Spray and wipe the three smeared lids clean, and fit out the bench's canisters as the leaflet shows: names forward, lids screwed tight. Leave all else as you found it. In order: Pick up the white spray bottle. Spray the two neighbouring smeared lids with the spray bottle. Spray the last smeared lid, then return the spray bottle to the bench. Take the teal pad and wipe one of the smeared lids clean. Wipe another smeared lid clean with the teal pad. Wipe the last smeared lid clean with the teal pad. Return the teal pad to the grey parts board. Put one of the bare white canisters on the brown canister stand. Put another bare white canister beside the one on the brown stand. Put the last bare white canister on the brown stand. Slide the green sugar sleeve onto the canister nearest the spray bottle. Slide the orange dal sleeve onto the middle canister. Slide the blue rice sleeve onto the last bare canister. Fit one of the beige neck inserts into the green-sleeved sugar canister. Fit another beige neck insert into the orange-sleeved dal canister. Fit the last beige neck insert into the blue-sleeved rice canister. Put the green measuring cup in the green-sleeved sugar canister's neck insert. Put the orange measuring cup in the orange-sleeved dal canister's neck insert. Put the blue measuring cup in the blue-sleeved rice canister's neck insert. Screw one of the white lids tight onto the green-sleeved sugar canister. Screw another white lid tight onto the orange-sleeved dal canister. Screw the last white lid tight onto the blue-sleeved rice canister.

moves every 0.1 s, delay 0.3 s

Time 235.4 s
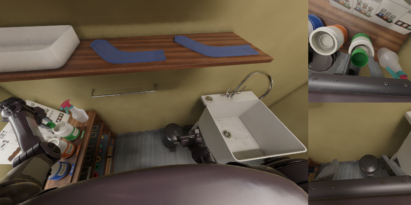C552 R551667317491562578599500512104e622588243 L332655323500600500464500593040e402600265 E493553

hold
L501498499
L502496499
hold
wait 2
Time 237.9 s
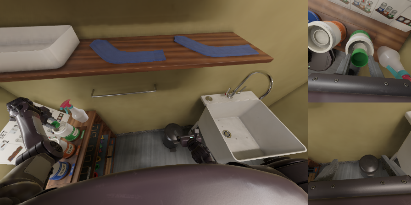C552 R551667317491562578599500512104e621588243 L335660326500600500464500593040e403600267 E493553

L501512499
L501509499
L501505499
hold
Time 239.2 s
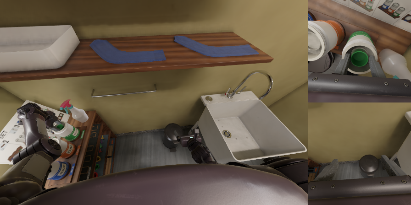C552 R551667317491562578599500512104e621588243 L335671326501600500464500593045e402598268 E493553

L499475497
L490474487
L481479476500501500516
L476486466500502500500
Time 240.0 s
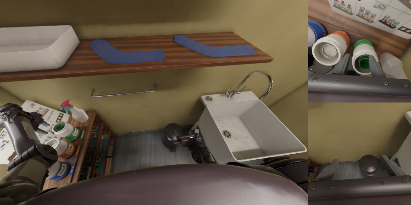C552 R551667317491562578599500512104e621588243 L326659315500600500466500594045e400600263 E493553

L489509451500502500500
L492512451500502500500
L494514451500502501500
L497516451499502501500
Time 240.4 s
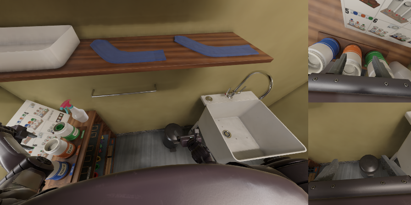C552 R551667317491562578599500512104e622588243 L318661294501600500468500595061e398604254 E493553

L499517451499503500500
L500519452
L502520453500502500500
L504521454500502500500
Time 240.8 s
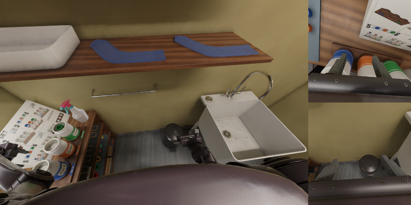C552 R551667318491562578599500512104e622588243 L315667276500600500471500596061e400609245 E493553

L504521454500502501500
L506523454500502501500
L507524454500502500500
L508524455499503500500
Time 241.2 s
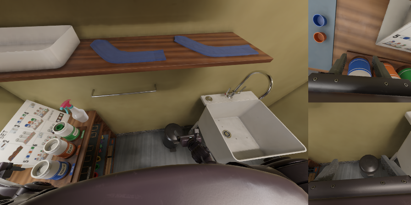C552 R551667318491562578599500512104e622588243 L315678253500600500475500597061e403612237 E493553

L509524456
L511525457500502500500e503501480
L511525458500502500500
L510522464500502500500
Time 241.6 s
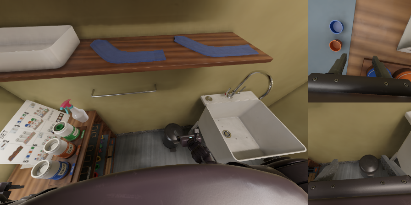C552 R551667318491562578599500512104e621588244 L318689233500600500479500598061e406614230 E493553

L508517473
L505509485
hold
hold
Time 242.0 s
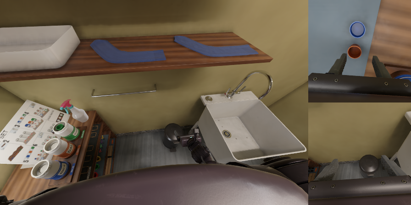C552 R551667318491562578599500512104e621588244 L322700217500600500482500598061e406614222 E493553

hold
L501499499
hold
L501504499
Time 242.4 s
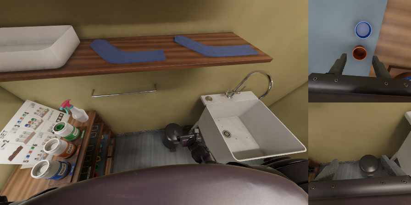C552 R551667318491562578599500512104e621588244 L322701214500600500482500598061e406614220 E493553

L502512499
L502517499
L501518499
L500512500
L501505500
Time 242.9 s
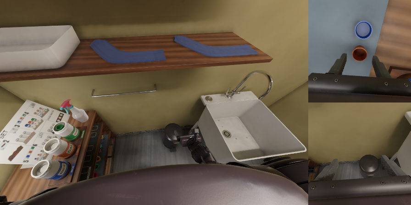C552 R551667318491562578599500512104e621588244 L323704214500600500482500598061e405613220 E493553

hold
hold
L501499499500501501478
L501499499
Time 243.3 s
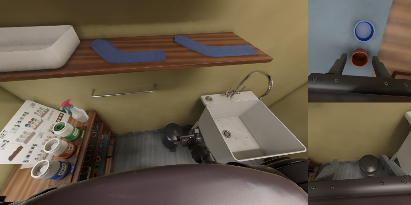C552 R551667318491562578599500512104e622588244 L323710214500600500481500598061e401610220 E493553

L501499499500500500500
L501499499
hold
hold
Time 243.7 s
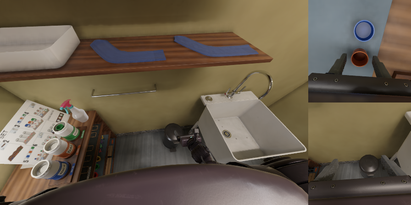C552 R551667318491562578599500512104e621588244 L323710214500600500482500598061e401611220 E493553

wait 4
L500500500
hold
hold
hold
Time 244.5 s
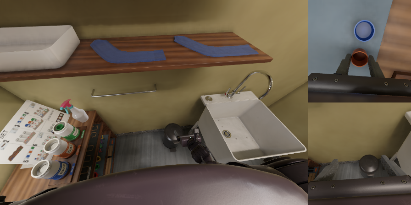C552 R551667318491562578599500512104e621588244 L323710214500600500482500598041e401611220 E493553

L500486501
L500472504
L497467514
L493468527500499500500
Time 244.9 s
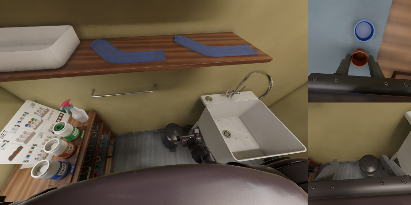C552 R551667318491562578599500512104e621588244 L323709214500600500482500598041e401610220 E493553

L491468535
L491469538500499500500
L492469540
L493469541501499500500
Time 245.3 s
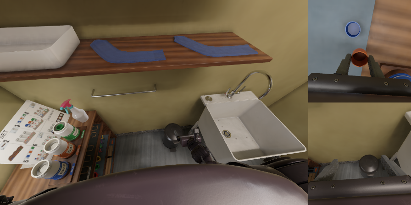C552 R551667318491562578599500512104e621588244 L320695223500600500481500598041e406615223 E493553

L496469541501498500500
L497470541
L499471542
L501471542500499500500
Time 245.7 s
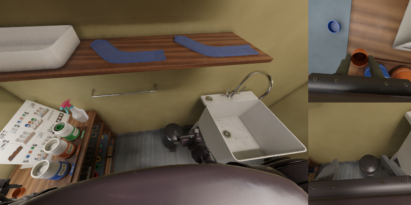C552 R551667318491562578599500511104e622588243 L317682241500600500480500598041e406615230 E493553

L504472542
L506473543500499500500
L510475544
L514477543501499500500
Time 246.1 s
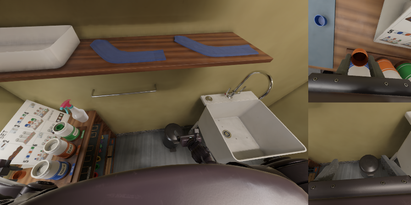C552 R551667318491562578599500512104e621588243 L316669260500600500478500598041e405613237 E493553

L520481542
L525486540500499500500
L526492532
L524497522
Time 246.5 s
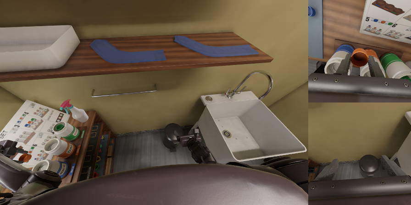C552 R551667318491562578599500511104e622588243 L321659279499600500477500597041e405612245 E493553

L515499511
hold
hold
hold
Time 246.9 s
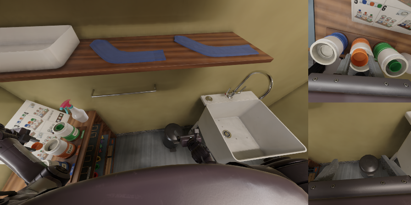C552 R551667317491562578599500512104e621588243 L331656292499600499476500597041e409614248 E493553

hold
hold
hold
hold
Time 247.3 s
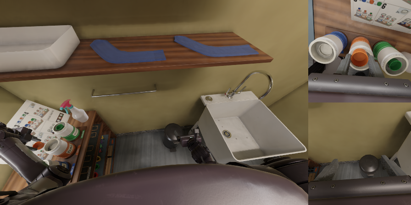C552 R551667317491562578599500512104e622588243 L332657292500600500476500597041e410614249 E493553

L501499499
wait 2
L512501504500499500500
L521504509
L520507508
L513509505
L507514502
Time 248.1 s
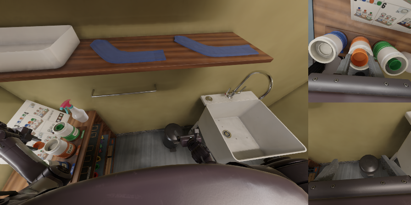C552 R551667318491562578599500512104e622588243 L333657293500600500475500597041e412615249 E493553

L502518500
R500499499 L501519499
L500516499
L501513499
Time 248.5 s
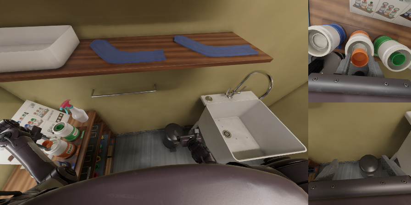C552 R551667317491562578599500512104e621588243 L339661296499600500475500597041e415617248 E493553

L501509499
L501505499
hold
hold
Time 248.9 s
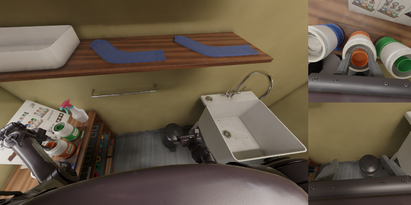C552 R551667318491562578599500512104e621588243 L339669296500600500475500597041e416617247 E493553

hold
hold
L501499499500500500504
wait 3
L500498499
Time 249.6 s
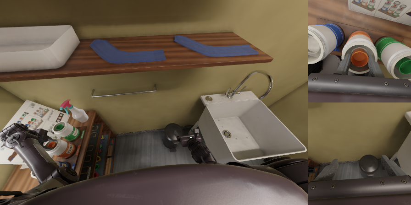C552 R551667318491562578599500512104e621588243 L339671296500600500475500597041e416617247 E493553

L500492499
L501485499
L501483499
L501485499
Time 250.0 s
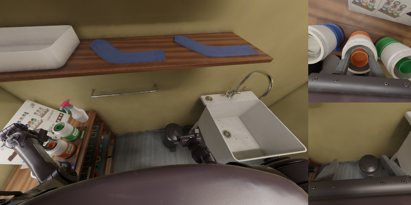C552 R551667318491562578599500512104e621588243 L339670296500600499475500597045e416617247 E493553

L500490499
hold
hold
hold
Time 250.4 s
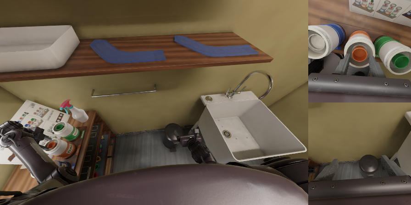C552 R551667318491562578599500512104e621588243 L339664296499600500475500597045e416617248 E493553

B498502503
B490509512
B479518524
B469527536
B461533545
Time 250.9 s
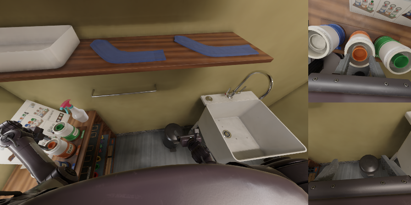C552 R551667317491562578599500512104e621588243 L339663296500600499475500597045e415617247 E493553

L496501495 B455537551
B454538553
B456536550
B461532545
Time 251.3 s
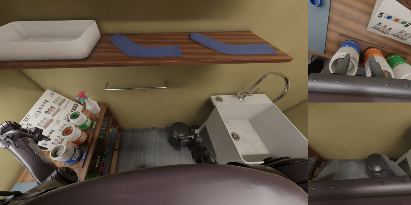C553 R550667316491562578599500512104e620588241 L338663294499600499475501597045e414617246 E493553

B468526537
B477519527
B488510515
hold
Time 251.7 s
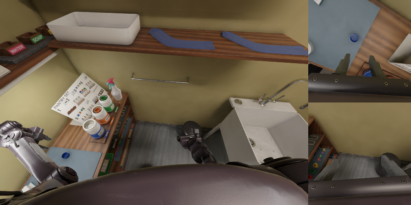C552 R552667318491562578599500511104e623588244 L340664296500600500475500597045e417617249 E493553

hold
hold
hold
hold
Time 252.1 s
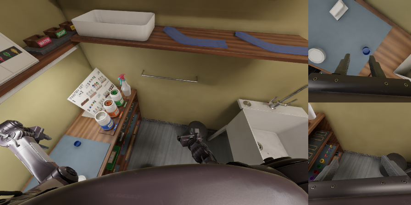C552 R552667319491562578599500511104e623588245 L340664297500600500475500597045e417617250 E493553

hold
hold
hold
hold
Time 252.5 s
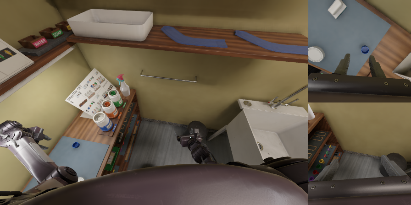C553 R551667317491562578599500512104e621588242 L339663295499600499475500597045e415617247 E493553

hold
L503514504500502500517
L506531508500504500500
L509542513500505500500
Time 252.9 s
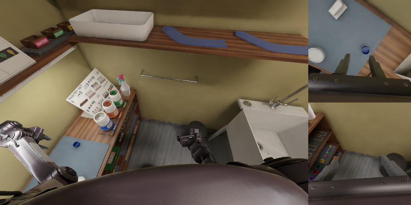C552 R551667318491562578599500512104e621588243 L339664296500600500475500597045e415617248 E493553

L510547516501506500500
L513549517501507500500
L515547517501506500500
L514540513500505501500
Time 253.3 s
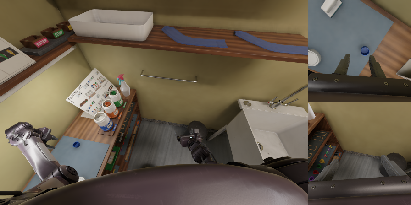C552 R551667318491562578599500512104e621588243 L341675300500600499480501598045e416617249 E493553

L510531508500504501500
L506517503501503500500
L502504500501501500500
hold
